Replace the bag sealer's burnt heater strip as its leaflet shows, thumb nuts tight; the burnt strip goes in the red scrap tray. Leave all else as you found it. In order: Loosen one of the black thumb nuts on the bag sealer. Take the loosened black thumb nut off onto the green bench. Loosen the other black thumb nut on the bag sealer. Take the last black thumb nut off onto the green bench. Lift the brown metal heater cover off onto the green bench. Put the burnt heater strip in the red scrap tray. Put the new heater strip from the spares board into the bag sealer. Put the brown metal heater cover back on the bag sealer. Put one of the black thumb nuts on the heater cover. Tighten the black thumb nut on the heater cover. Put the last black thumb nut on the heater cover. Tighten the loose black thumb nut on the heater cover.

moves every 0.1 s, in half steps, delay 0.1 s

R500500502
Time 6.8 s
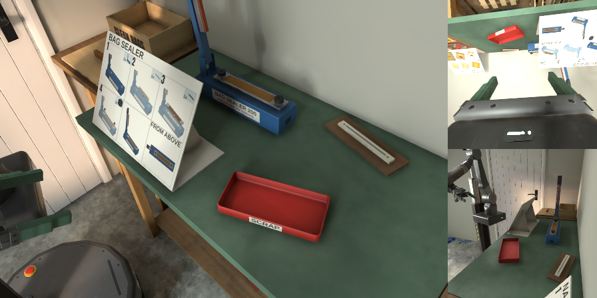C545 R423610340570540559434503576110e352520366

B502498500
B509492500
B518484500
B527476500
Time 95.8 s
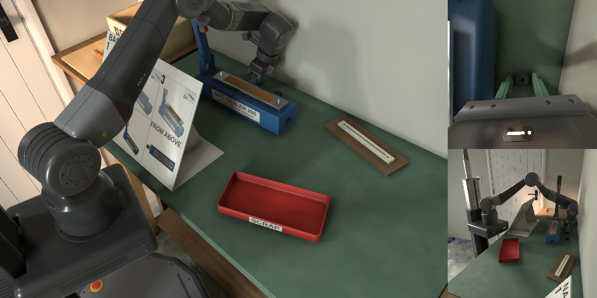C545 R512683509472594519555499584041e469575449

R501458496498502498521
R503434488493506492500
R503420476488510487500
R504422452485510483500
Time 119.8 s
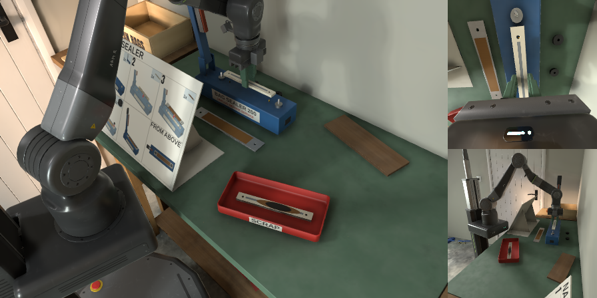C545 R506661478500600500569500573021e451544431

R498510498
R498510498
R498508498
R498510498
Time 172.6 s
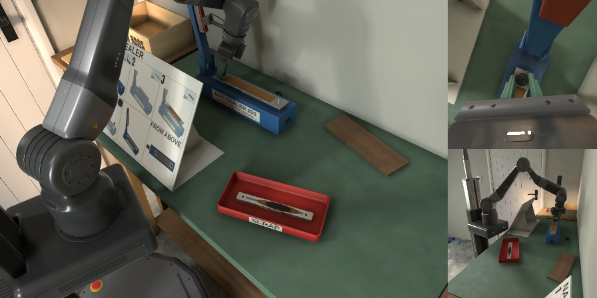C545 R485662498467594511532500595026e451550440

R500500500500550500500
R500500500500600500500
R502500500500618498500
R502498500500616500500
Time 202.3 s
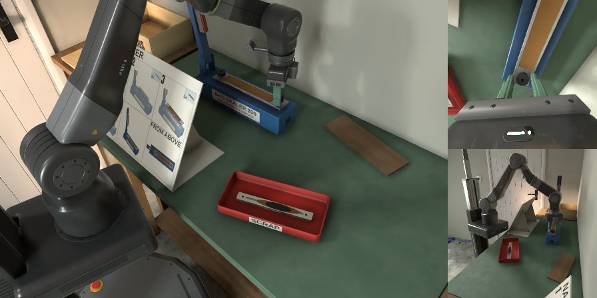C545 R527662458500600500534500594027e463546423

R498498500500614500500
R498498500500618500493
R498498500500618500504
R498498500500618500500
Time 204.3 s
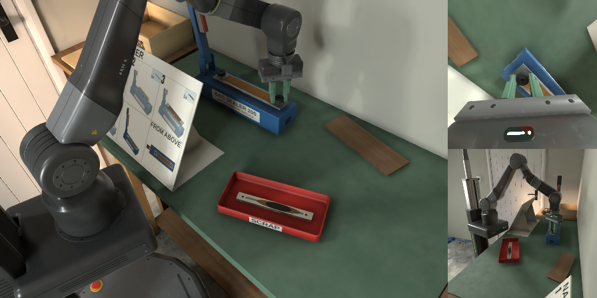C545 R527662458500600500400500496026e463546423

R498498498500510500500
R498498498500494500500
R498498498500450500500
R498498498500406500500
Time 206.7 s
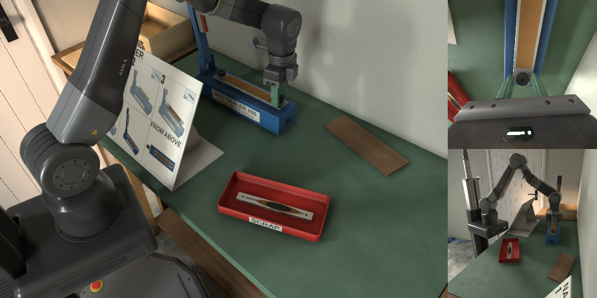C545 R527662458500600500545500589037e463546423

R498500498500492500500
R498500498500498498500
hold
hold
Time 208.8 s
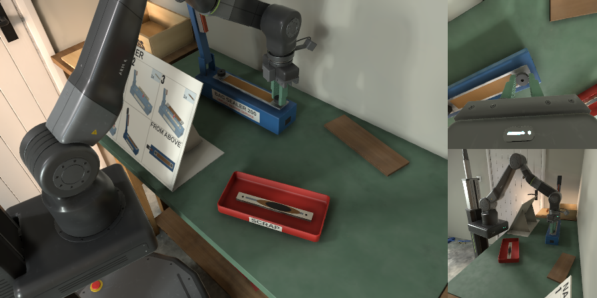C545 R527662458500600500534500406027e463546423

R500498498500618500500
R500498498500618500500
R500498498500620500500
R500498498500620500500
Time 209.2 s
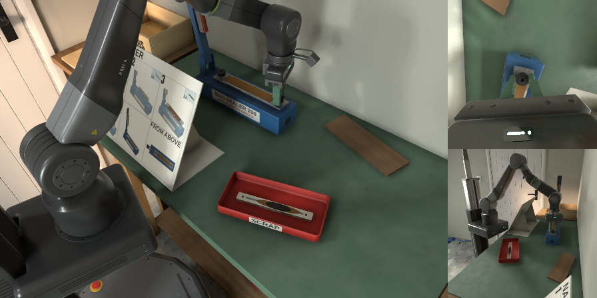C545 R527662458500600500448500414027e463546423

R500498498500618500500
R500498498500618500500
R500498498500610500500
R500498498500572500500
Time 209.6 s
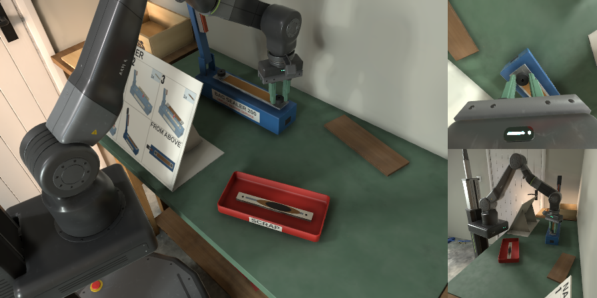C545 R527662458500600500401500486027e463546423

R500498498500532500510
hold
R500498498500494500500
R500498498500450500500
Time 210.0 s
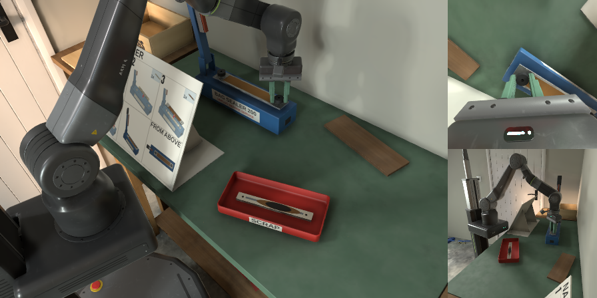C545 R527662458500600500400500509027e463546423

R498498498500406500500
R497498497500386500500
R498498500500382500500
R500498500500380500500
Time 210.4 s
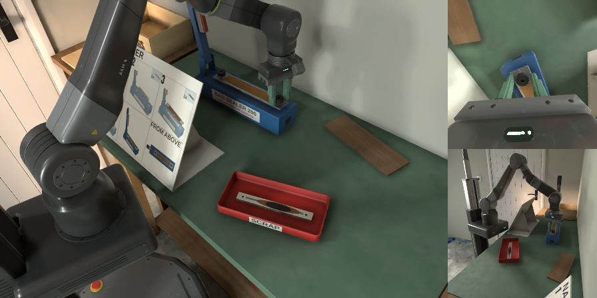C545 R527662458500600500417500444037e463546423

R498498498500380500500
R498498498500382500500
R498498498500382500500
R498500500500382500500
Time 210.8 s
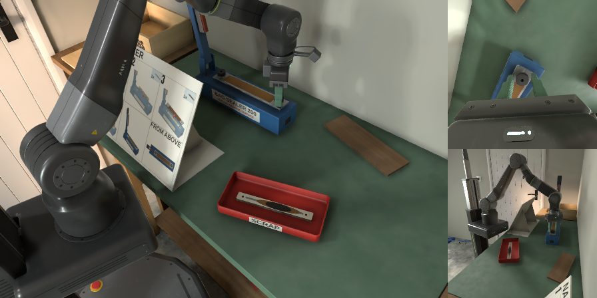C545 R527662458500600500492500400037e463546423

R498500500500382500500
R498498500500382500500
R500498498500382500500
R500498498500382500500
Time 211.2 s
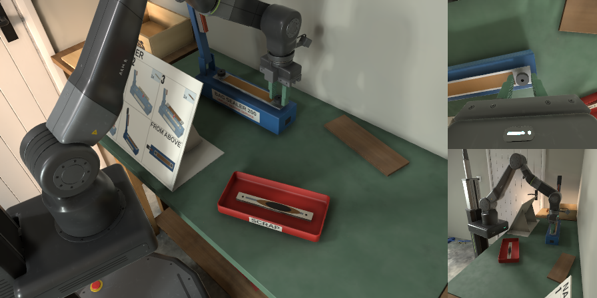C545 R527662458500600500572500431037e463546423

R498498498500382500500
R498498498500382500500
R498498498500382500500
R498500500500382500500
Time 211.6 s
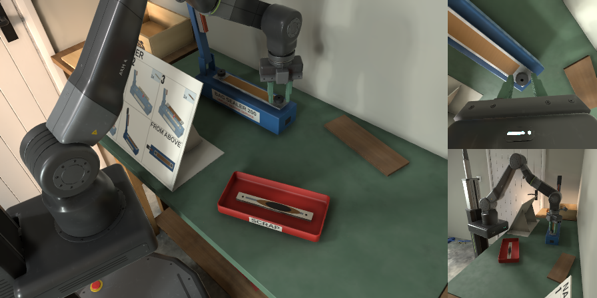C545 R527662458500600500599500512037e463546423

R498500500500382500500
R498498498500382498500
R498498498502388498500
R498498498500426500500
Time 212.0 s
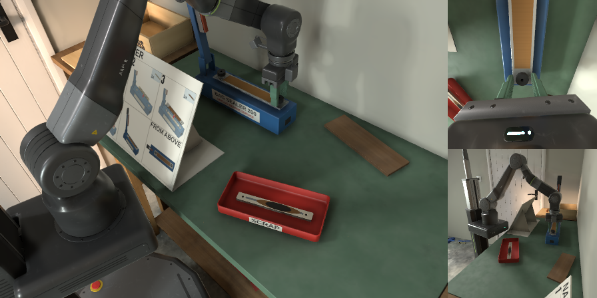C545 R527662458500600500553500585037e463546423

R500498500500470500484
R500498500500492500500
R498498498500506500500
R498498498500550500500
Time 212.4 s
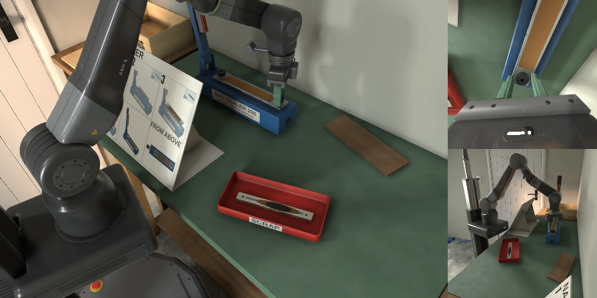C545 R527662458500600500532500595037e463546423

R498498498500594500500
R498498500500614500500
R498500500500618500500
R498500500500618500500
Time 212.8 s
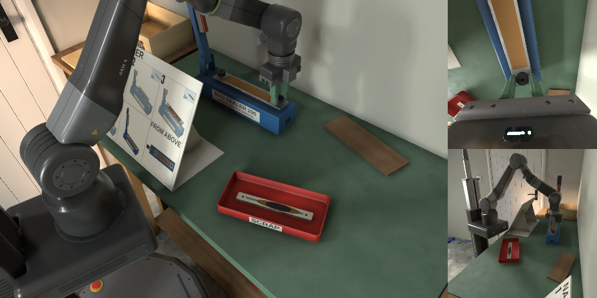C545 R527662458500600500585500553027e463546423

R498500500500618500500
R500500500500618500493
R500500500500618500504
R500500500500618500500
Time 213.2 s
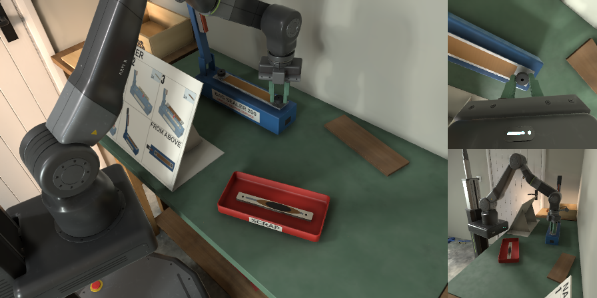C545 R527662458500600500594500467026e463546423

R500500500500618500500
R500500500500618500500
R500500498500620500500
R500500498500620500500
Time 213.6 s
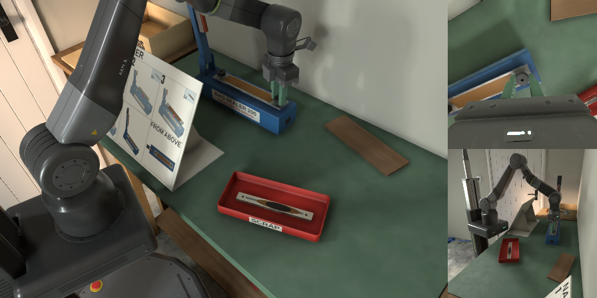C545 R527662458500600500534500406027e463546423

R500500498500618498500
R500500498500618498500
R500500498500618500500
R500500498500618500500
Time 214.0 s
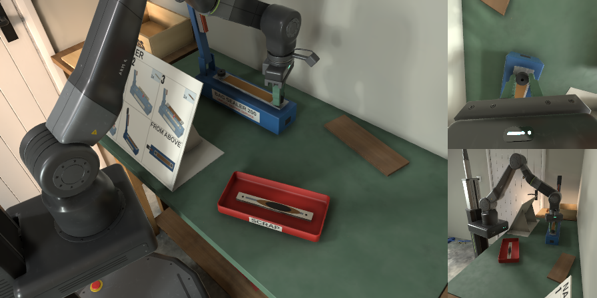C545 R527662458500600500448500414027e463546423

R500500498500618500500
R500500498500618500500
R500500498500612500500
R501500496500574500500
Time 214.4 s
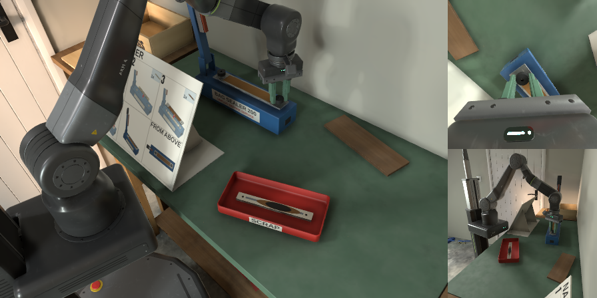C545 R527662459500600500401500485027e463546423

R499500496500530500510
R499500496500508500500
R498500498500502500500
hold
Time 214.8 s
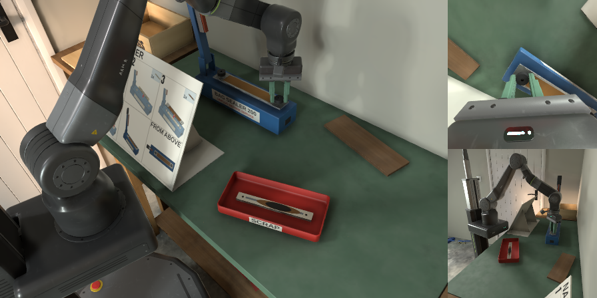C545 R527662459500600500400500510027e463546423

hold
R500498498
hold
R498498498
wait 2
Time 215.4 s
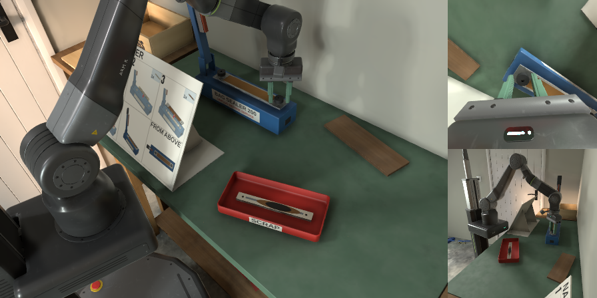C545 R527663458500600500400500509037e464546423

hold
R498498500500452500500
R498498500500402500500
R498498498500382500500
R498498498500382500500
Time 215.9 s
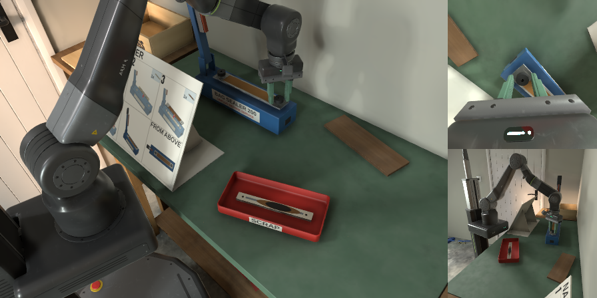C545 R527663458500600500403500474037e463546423

R498498498500382500500
R498498500500382500500
R498498500500382500500
R498500498500382500500
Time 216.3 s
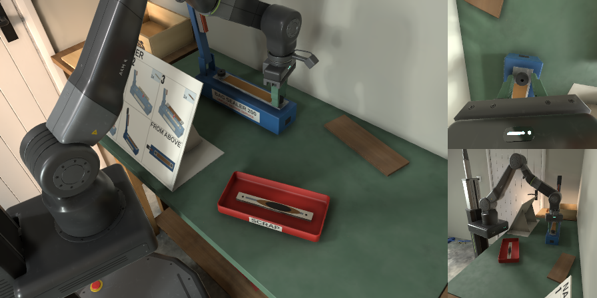C545 R527662458500600500459500409037e463546423

R498500498500382500500
R500498498502382500500
R500498500502382500500
R498498498500382500500
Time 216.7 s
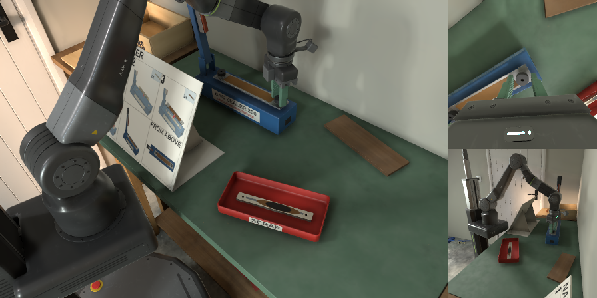C545 R527663458500600500545500411037e463546423

R498498498500380498500
R498498498500380498500
R498498500500382500500
R498500500500382500500
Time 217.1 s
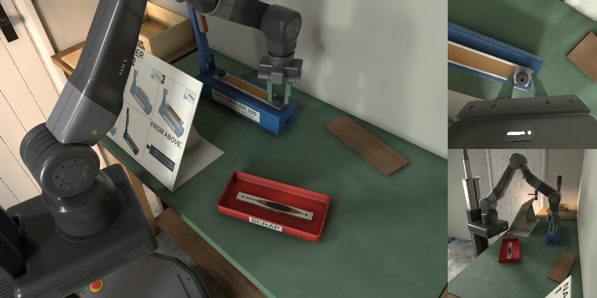C545 R527662458500600500598500480037e463546423

R500500498500382500500
R498498498500382498500
R498498500500382498500
R498498500500390500500
